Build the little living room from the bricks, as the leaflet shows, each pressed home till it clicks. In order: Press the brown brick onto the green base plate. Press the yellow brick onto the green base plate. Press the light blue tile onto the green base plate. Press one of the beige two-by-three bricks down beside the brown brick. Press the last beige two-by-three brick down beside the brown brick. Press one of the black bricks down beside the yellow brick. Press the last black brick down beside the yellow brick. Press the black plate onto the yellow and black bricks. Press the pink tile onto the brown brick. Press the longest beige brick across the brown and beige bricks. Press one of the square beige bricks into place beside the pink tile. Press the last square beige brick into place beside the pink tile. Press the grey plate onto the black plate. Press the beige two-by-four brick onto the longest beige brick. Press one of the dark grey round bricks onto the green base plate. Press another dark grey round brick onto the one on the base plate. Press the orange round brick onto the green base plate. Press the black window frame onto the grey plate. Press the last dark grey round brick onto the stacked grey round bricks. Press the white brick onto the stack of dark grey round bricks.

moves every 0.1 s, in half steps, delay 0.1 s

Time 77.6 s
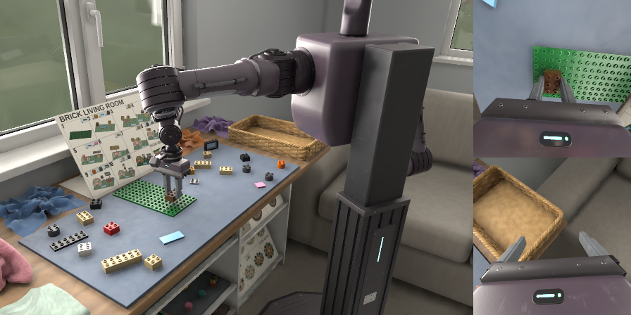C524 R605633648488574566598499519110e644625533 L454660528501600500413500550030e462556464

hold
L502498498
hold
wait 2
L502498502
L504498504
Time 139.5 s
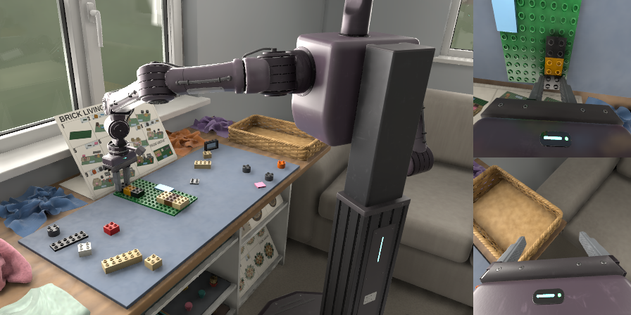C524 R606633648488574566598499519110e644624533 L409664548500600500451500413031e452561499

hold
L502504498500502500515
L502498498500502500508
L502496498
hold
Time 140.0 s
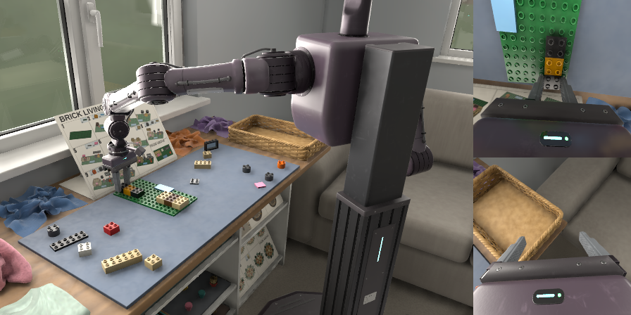C524 R605634648488574566598499519110e644625533 L409664548500600500450500413045e452561499

hold
hold
hold
hold
L502492498
L502484498
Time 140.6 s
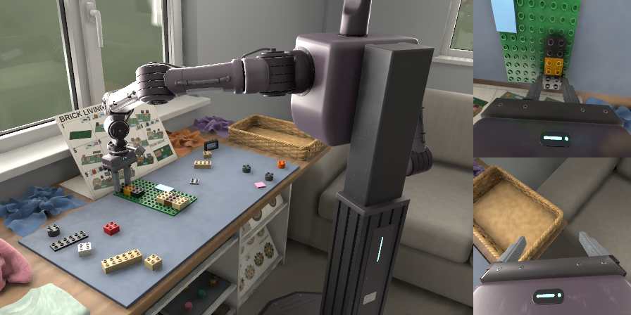C524 R605633648488574566598499519110e644625533 L409664548500600500450500413038e452561498

L502474500
L502466498500498500510
L503468492500496500500
L500476484502492500500
L490486457500478500500
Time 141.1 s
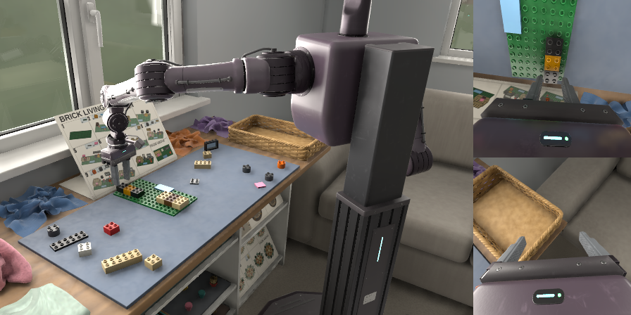C524 R605634648488574566598499519110e644625533 L409657547500600500453500412038e452558494

L483494428500462500500
L477498401500448500500
L473498385500440500500
L471498377500436500500
L469498377500434500500
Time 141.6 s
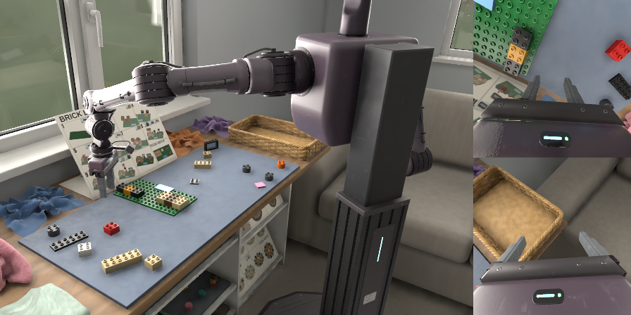C524 R605633648488574566598499519110e644625533 L402656520500600500500500400048e455557479

L469498377500434500500
L471498379500434500500
L471502381500436500500
L472508389500442502500
L478512410500452502500
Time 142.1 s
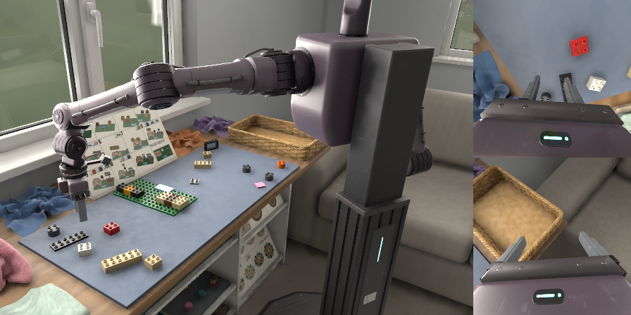C524 R605633648488574566598499519110e643625533 L393658487500600501558500418048e458555471

L484512432500464500500
L492508459498478500500
L498502482500490500500
hold
L502498498
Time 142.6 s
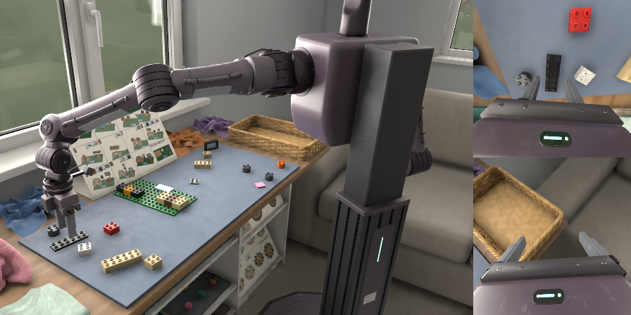C524 R605634648488574566598499519110e643625533 L390660477501600501572500431048e458557472

L502498498
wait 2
L502494498500504502500
L502490498500512502500
L504488500500530500500
L504488502500550500500
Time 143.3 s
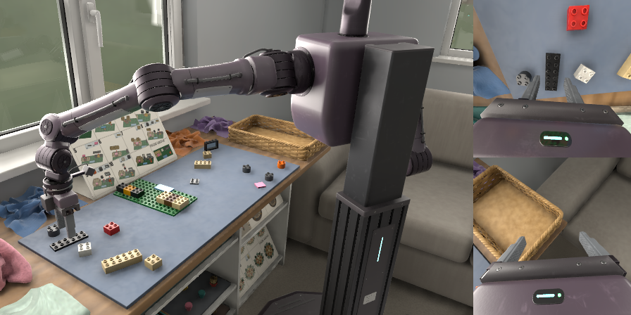C524 R605633648488574566598499519110e643625533 L390659477500600501567501426048e458556471

L502490500498568500500
L502494500498582500500
L504498500500588500500
L504498500500588500500
L504498498500588500500
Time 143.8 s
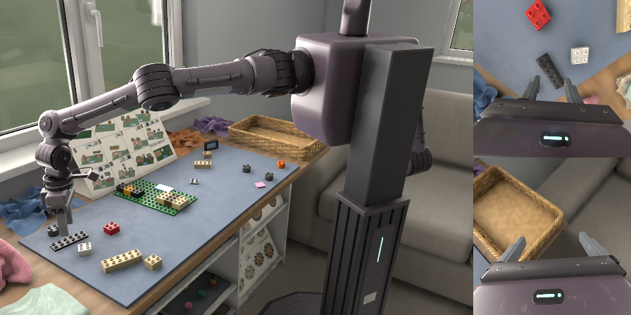C524 R605634648488574566598499519110e643625533 L390658477500600500502500400048e458556471

L504498498500590500500
L502498500500590500500
L502496500500588500500
L502498500500588500500
L502498498500588500500
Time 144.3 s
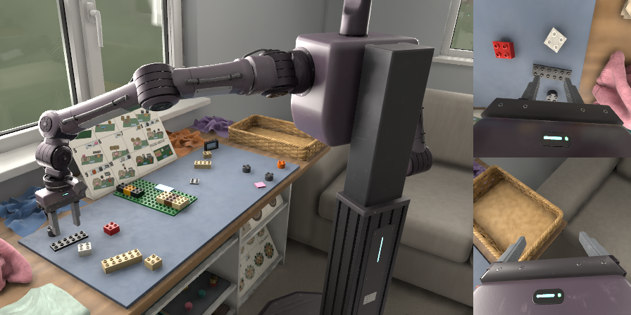C524 R605633648488574566598499519110e643625533 L390658477500600500426500432048e458556471

L502498500500590500500
L504498500500590500500
L504498500500588500500
L502498498500588500500
L502498498500586500500
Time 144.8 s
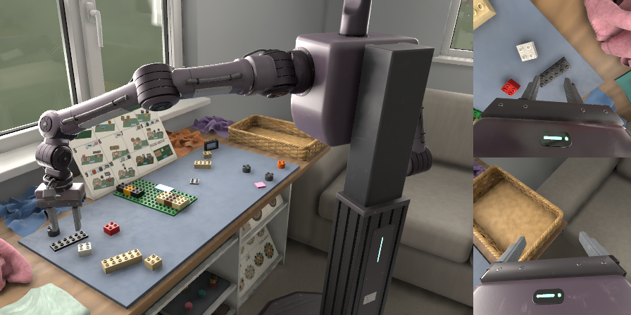C524 R605633648488574566598499519110e643625533 L390658477500600500401500510048e458556471

L504502500500580500500
L504506500500566502500
L502506500500550502500
L502504498500530500500
L502502498500514500500
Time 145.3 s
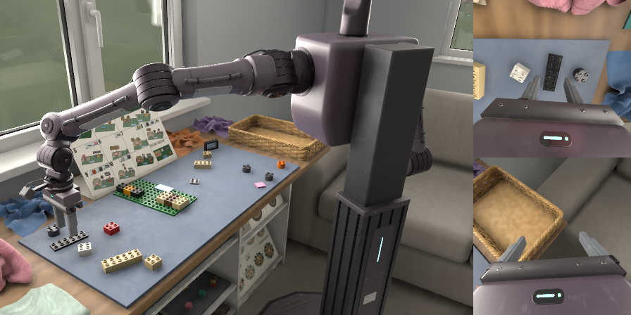C524 R605633648488574566598499519110e643625533 L390659477500600500425500566048e458556472

hold
hold
hold
L504508498502500500500
L502518498502502500500
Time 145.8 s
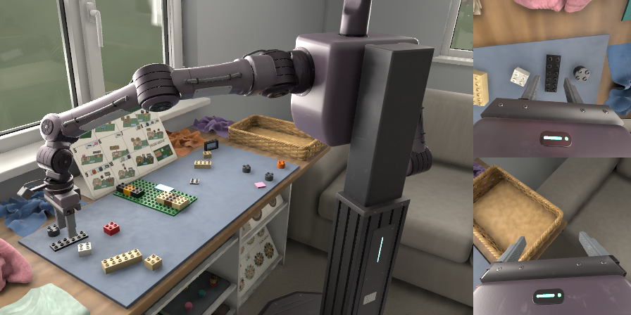C524 R605633648488574566598499519110e643625533 L390661477500600500428500569048e458557472

L502526498
L502528498500500500460
L502522498500500500460
L502512498500500500460
hold
